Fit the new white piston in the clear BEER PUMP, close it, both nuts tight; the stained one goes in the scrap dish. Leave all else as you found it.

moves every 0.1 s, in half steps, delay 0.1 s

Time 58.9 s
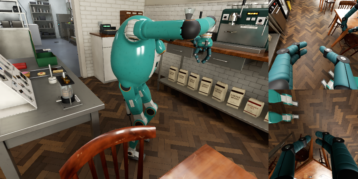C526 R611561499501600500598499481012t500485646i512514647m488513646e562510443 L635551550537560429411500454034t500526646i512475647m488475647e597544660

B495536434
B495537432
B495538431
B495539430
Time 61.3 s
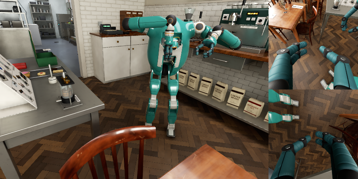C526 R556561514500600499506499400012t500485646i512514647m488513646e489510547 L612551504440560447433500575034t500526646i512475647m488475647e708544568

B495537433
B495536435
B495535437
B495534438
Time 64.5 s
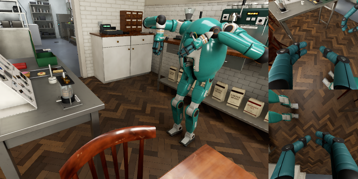C526 R548561552500600500428499431012t500485646i512514647m488513646e530510624 L576551503421560511514500599034t500526646i512475647m488475647e687544470

R498550538506522499500t500480500i500520500m500520500
R496564551508530498500t500475500i500525500m500525500
R497580561511538498500t500473500i500528500m500528500
R496590568512542496500t500479500i500522500m500523500
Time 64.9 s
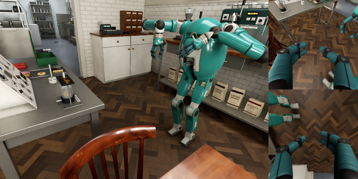C526 R547571559501600504418503443046t500467646i512531647m488531647e529515630 L576551503421560511514500599034t500526646i512475647m488475647e687544470

R499594572512542496500
R499594572512542496500
R499594572512544496500m500502500
R497594571512544496500
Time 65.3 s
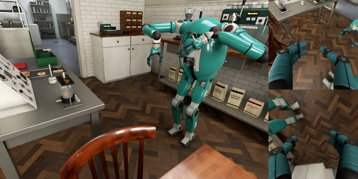C526 R547592575506599512404509472088t500447646i512552647m488552647e528525640 L576551503421560511514500599034t500526646i512475647m488475647e687544470

R497594571512544496500
R496596573514544497500
R496596573514544497500
R496594573512542496500
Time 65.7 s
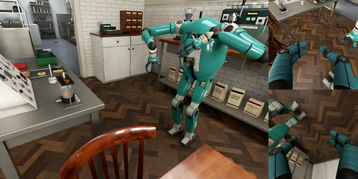C526 R546612591514597519401513507089t500447646i512552647m488553647e530535651 L576551503421560511514500599034t500526646i512475647m488475647e687544470

R496594573512542496500
R496594573512544496500
R496594573511544498500
R496596573513544499500
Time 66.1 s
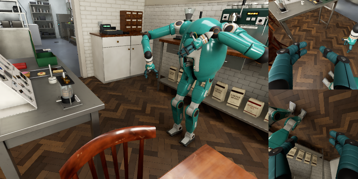C526 R546633607524595522409514539089t500447646i512552647m488553647e533544661 L576551503421560511514500599034t500526646i512475647m488475647e687544470

R497594571514542497500
R497594571512542496500
R497594571511544498500
R498596574511544498500
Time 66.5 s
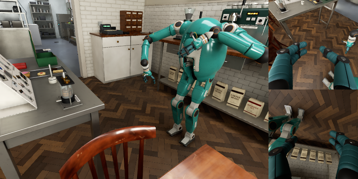C526 R545654623533592522427510568089t500447646i512552647m488553647e539553667 L576551503421560511514500599034t500526646i512475647m488475647e687544470

R497594571511542498500
R495590570511542498500
R497580561511536498500
R498566552510530500500
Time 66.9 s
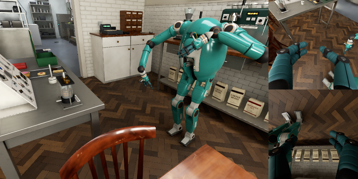C526 R545674638542589518453505588089t500447646i512552647m488553647e546565668 L576551503421560511514500599034t500526646i512475647m488475647e687544470

R498546535506522502500
R498528523504514501500
R499514512
hold
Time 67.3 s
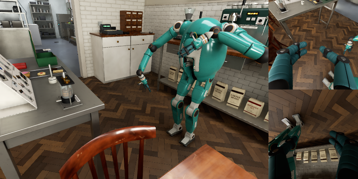C526 R544685647546588515470500595089t500447646i512552647m488553647e551573665 L576551503421560511514500599034t500526646i512475647m488475647e687544470

hold
hold
hold
R500502500 L500504500
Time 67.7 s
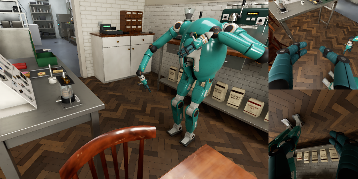C526 R544686647546588515470500595089t500447646i512552647m488553647e552573665 L576551503421560511514500599034t500526646i512475647m488475647e687544470

R503510502e493504500 L500512500501500498500e498508496
R508520506501500498500e489512502 L498524499e496514492
R508528506e485522507 L498532499501500498500e496522488
R503530502501500498500e480526511 L500532500e493528485
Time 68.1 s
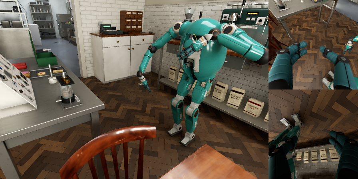C526 R546689648547587516470499595089t500447646i512552647m488553647e551575665 L576555503422561512514499599034t500526646i512475647m488475647e687546470

R502538501e478534511 L500538500500500500500e493538483
R500546500e478540511 L500544500e493544483
R497548498e481544506 L500546500500500500500e495546487
R497548498e485544504 L500546500e497544491
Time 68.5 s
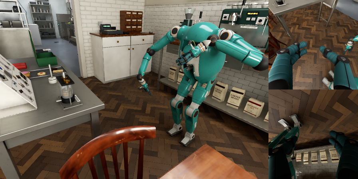C526 R547698649547587516470499595089t500447646i512552647m488553647e547582667 L576565503422561512514498599034t500526646i512475647m488475647e686554467

R497544498e487540505 L500542500e497542491
R497540498e485538507 L502540501e497542491
R497538501e487536508 L502536501e496540492
R498540499e490538508 L499536502e496540492
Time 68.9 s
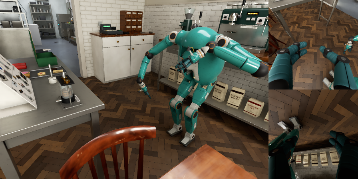C526 R546708649547587516470499595089t500447646i512552647m488553647e544592668 L576575503422561512514498599034t500526646i512475647m488475647e685564465

R497540498e491540506 L500540500e497540493
R498538499e490536508 L500540500e497542493
R498538499499500502500e491536506 L500550500501500498500e498546496
R498538499e495538504 L498556499502500497500e497548498
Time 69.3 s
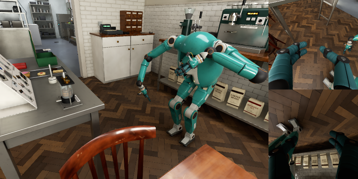C526 R546717648547587516470499595089t500447646i512552647m488553647e541600669 L576583503422561512514498599034t500526646i512475647m488475647e684572463

R498538499e496538502 L500558500503500495500e498546499
R498538499e496536502 L500556500503500495500e498544499
R497540498e496540499 L500560500503500495500e500546500
R497540498e497540501 L500558500e498546499
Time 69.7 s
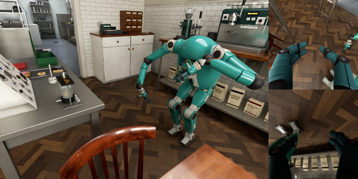C526 R546725648547587515470499595089t500447646i512552647m488553647e540608670 L576596503424564514514495599034t500526646i512475647m488475647e683582463

R498542499e497540501 L500558500502500497500e498546499
R500540500e496538502 L500554500503500495500e497544498
R500542500e497540501 L500556500503500495500e497544498
R498544499e498542499 L498556499502500497500e498546499
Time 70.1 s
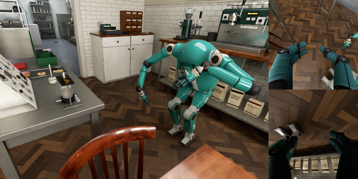C526 R545734648547587515470499595089t500447646i512552647m488553647e540617670 L576609503426566515514493599034t500526646i512475647m488475647e683593462

R498542499e497540501 L500554500502500497500e498544499
R498544499e497540501 L500556500503500495500e497546498
R500544500499500502500e497540501 L498558499503500495500e497546498
R500542500e497538501 L498556499502500497500e497546498
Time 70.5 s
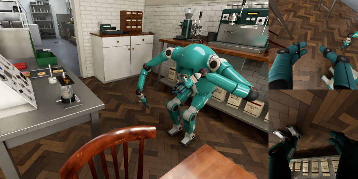C526 R545744648546587515470499595089t500447646i512552647m488553647e539626669 L576621503428567517513490599034t500526646i512475647m488475647e683602462

R498538499e496538502 L498552499502500497500e497544498
R498540499e496540499 L498554499502500497500e495544497
R500540500e494540501 L498556499502500497500e495544497
R500540500e494540501 L498558499503500495500e495548497
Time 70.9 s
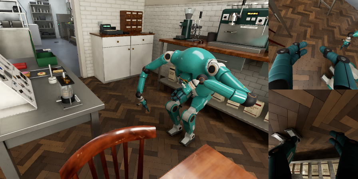C526 R545752648546587515470500595089t500447646i512552647m488553647e538635670 L575633503430569518513488598034t500526646i512475647m488475647e682612461

R500540500e494540501 L498556499503500495500e495548497
R498540499e494540501 L497556498502500497500e495546497
R498538499e492538504 L497556498502500497500e493546495
R498532499e489532509 L498548499502500497500e493542493
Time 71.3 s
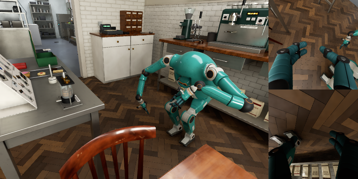C526 R545761647546587515470500595089t500447646i512552647m488553647e537644670 L575646502432571519513486598034t500526646i512475647m488475647e681623461

R498524499e492524509 L498536499502500497500e493534493
R498514499e495516507 L498522499e495522497
R497506501 L500510500
hold
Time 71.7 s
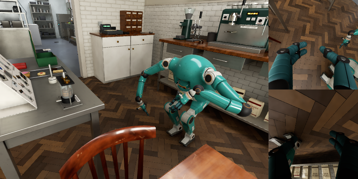C526 R544765647546588515470500595089t500447646i512552647m488553647e535649672 L574652502433572520512484598034t500526646i512475647m488475647e679630459

hold
hold
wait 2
E512488
E539462
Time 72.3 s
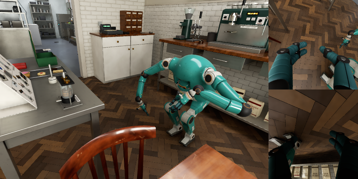C526 R544765647546588515470500595089t500447646i512552647m488553647e535649671 L575652502433572520512484598034t500526646i512475647m488475647e679630460

E572429
E598402
R500500500499500501500 E608392
E597403
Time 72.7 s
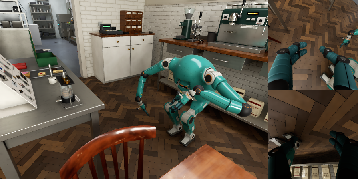C526 R544765647546588515470500595089t500447646i512552647m488553647e535649671 L575652502433572520512484598034t500526646i512475647m488475647e679630460

E567433
hold
hold
hold
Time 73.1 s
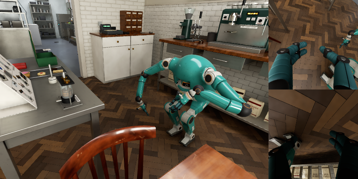C526 R544765647545588514470500595089t500447646i512552647m488553647e535649672 L575652502433572520512484598034t500526646i512475647m488475647e679630460

hold
hold
hold
R507490508505494492500t500498500i500502500m500501500 L508514493499498496500t500501500i500499500m500499500
R515478518511486483500t500490500i500510500m500509500 L516532485497494493500t500510500i500490500m500490500
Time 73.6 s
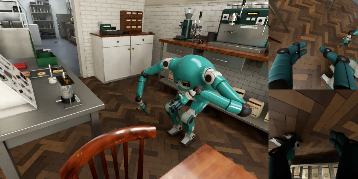C526 R544765647545588514470500595089t500447646i512552647m488553647e535649672 L575652502433572520512484598034t500526646i512475647m488475647e679630460

R526462529516478475500t500482500i500518500m500518500 L527552475493490488500t500518500i500482500m500482500
R535450540521470466500t500481499i500516500 L535568468492486484500t500525500i500475500m500475500
R539440547525464458500i500513499m500513499 L543584460490484480500t500527500i500472500m500472500
R543438550526462456500 L548594458489482476500t500529500i500472500m500472500
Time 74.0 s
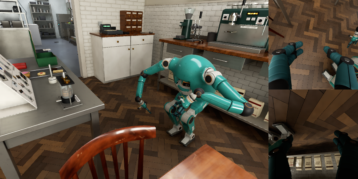C526 R550758654556576532455496589121t500431646i512568647m488568647e533648669 L580663497438578513504487599065t500542646i512460647m488460647e685630461

R539442547525466458500m500503500 L555594460486480475500t500524499i500476499m500476499
R535450540523470464500 L562590466488482475500i500484499m500484499
R526464529518478474500 L567584474495484470500t500508499
R515480518511486483500 L575578482505484462500t500503500
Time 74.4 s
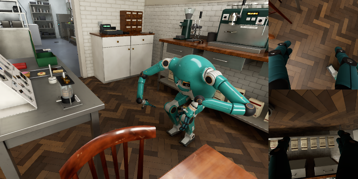C526 R558744664564549559433498574126t500425645i512574646m488574646e531650665 L592684488453588498489496599126t500573646i512429647m488429647e691632465

R508492510505492492500 L582572490512486453500t500501500
L589568498517488449500
L594564505520488445500
R500500500 L598560510521488447500
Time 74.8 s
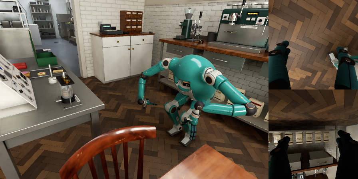C526 R561741667563541566427500569126t500425645i512574646m488574647e532651663 L611700486484599502477494597126t500575646i512426646m488426646e692632465

L600560511521488447500
L601562513520488445500
L599562512521488447500
R500500500 L600562509521488447500
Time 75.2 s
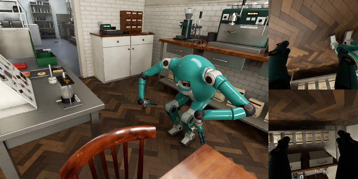C526 R561741667563541566427500569126t500425645i512574646m488574647e532651663 L634714488523596518465491593126t500575646i512426646m488426646e691635466

L602562510521488447500
L600562511521488447500
L600564511521488447500e483560530
L599564512519490448500
